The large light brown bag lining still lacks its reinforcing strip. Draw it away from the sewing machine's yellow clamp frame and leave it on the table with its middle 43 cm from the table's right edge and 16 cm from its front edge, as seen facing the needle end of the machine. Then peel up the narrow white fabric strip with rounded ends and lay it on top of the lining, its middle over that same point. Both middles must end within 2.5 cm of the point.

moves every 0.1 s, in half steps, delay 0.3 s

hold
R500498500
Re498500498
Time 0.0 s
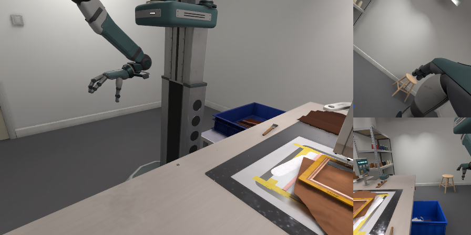C523 R428564456465588468428452449096t515488623i521606624m504606625e416468452

R498500500e496500498
R498502500e496502498
Re496502498
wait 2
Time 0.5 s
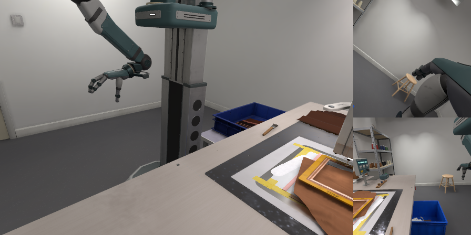C523 R428564456465588468428453449096t515488623i521606624m504606625e415468452

hold
hold
R509502491500494498500t500505501i500495501m500494500
R520502482502488498500t500512501i500488501m500488500
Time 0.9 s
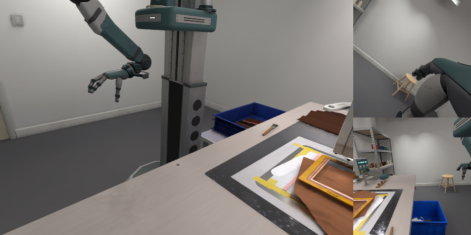C523 R427564456465588468428453449096t515488623i521606624m504606625e415469452

R537502469502480500500i500486501m500488500
R550502458500474500500t500513500i500489500m500488500
R560502451500468500500t500512500i500489500m500488500
R569502448500464502500t500513500i500489500m500488500
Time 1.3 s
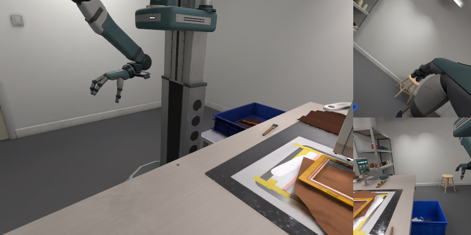C523 R430565454467588467431454445086t515496624i521596626m504598625e417468449

R573502448498462502500t500513500i500489500m500488500
R573504446498462500500t500511500i500489500m500488500
R575504444500462500500t500509500i500495500m500495500
R575502440500462500500t500502500i500494500m500495500
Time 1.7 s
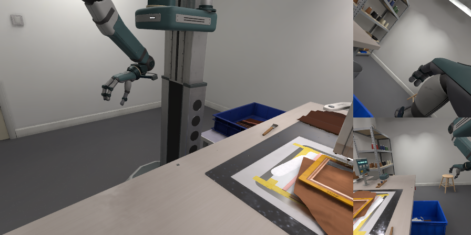C523 R443565443475588460447453430057t515511624i521582626m504583625e431469437

R580502437500462500500t500502500m500497500
R584502433500462500500m500498500
R586504433500464500500t500508499i500494499m500497499
R588504431498466500500t500502500i500498500m500499500
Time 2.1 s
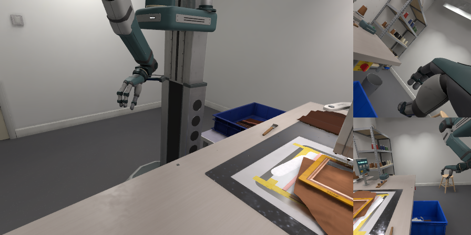C523 R459566431487588454468452418039t515520624i521574626m504574625e450467426

R588502431498468500500i500501500
R590502431500470502500
R590502431500472502500
R590502431500474500500
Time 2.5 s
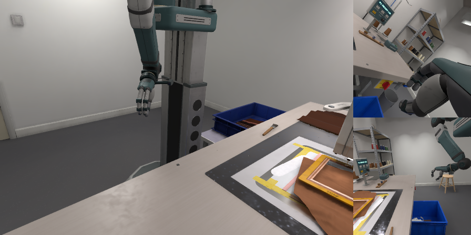C523 R478567416498588452490452413032t515524624i521569625m504572625e471461419

R590502431500476500500
R590502429498478500500
R590504431498480500500
R590502431500482500500
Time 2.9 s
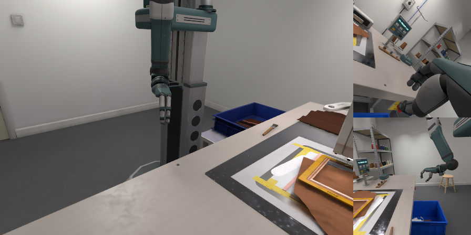C523 R497568402507588452509452413034t515522624i521572626m504572625e489454419

R588502431500484500500
R588502431500484500500
R590502433498486500500
R590502433498486500500
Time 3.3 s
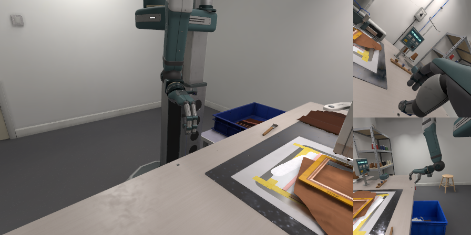C523 R516568387513587453521451415034t515522624i521572626m504572625e501449421

R588504433500488500500
R588502431500488502500
R590502431498488502500
R588502433498490500500
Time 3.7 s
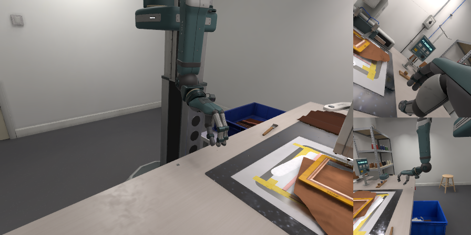C523 R535569372518587454530451418034t515522624i521572626m504572625e510449424

R582502439500492500500
R571502444500492500500
R554502458
R534502475498496500500
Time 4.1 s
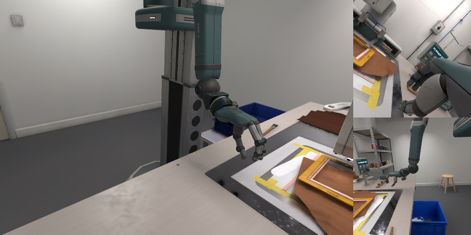C523 R553570357521587455537451421035t515522624i521572626m504572625e516453426

R517500487
hold
hold
hold
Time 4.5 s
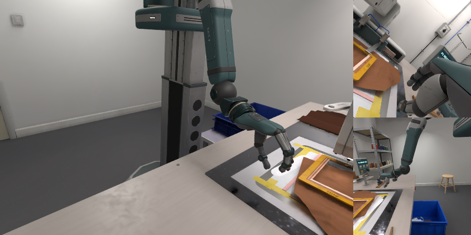C523 R564570350522587456540451423035t515522624i521572626m504572625e519459428

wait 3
R500498500e500498498
Re500496498
Re502496496
Re502496496
Re502496498
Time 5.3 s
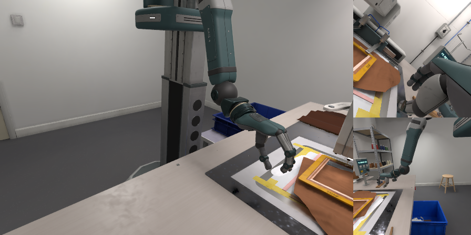C523 R564570349522587456540450423035t515522624i521572626m504572625e519460428

Re502496498
Re502498498
hold
hold
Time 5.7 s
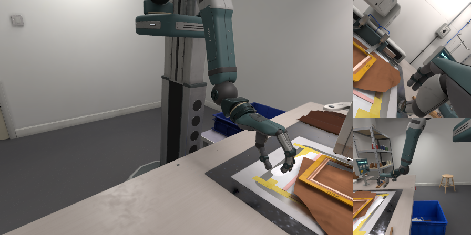C523 R564570349523587456540450423035t515522624i521572626m504572625e519460428

hold
hold
hold
hold
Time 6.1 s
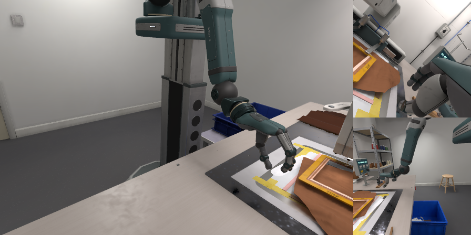C523 R564570349522587456540450423035t515522624i521572626m504572625e519459428

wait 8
R500502500
R500512500e500512500
R500526500e500526500
R500538500e500538500
R500540500e500540500
R500530502e500530498
R500514500
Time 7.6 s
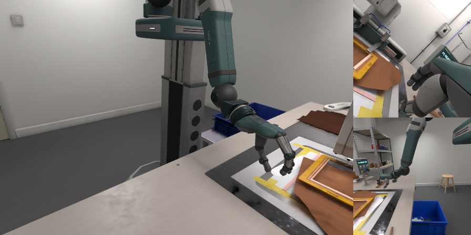C523 R564573349522587456540450423035t515522624i521572626m504572625e519462428

R500502500
hold
hold
hold
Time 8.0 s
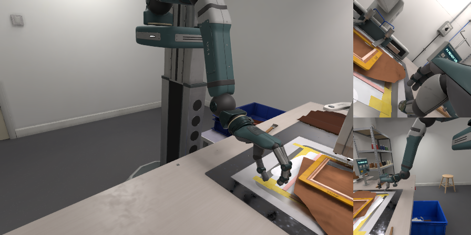C523 R564579349523587456540450423035t515522624i521572626m504572625e519469428

R508502501494498497500
R516504501487498493500
R526506502479496488500
R534508501473496486500
R532516503475496486500
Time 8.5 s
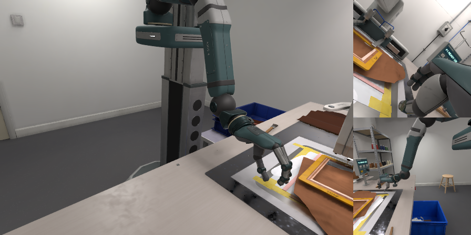C523 R565579349523586454540449424035t515522624i521572626m504572625e520469428

R524522502481496488500
R514520501489498493500
R504516500
R500510502
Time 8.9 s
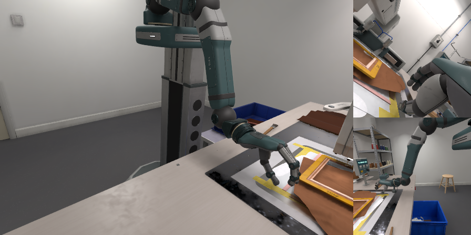C523 R571581349532575442537434435035t515522624i521572626m504572625e521481430

Rt500497500
hold
Rt500494501
R500502498
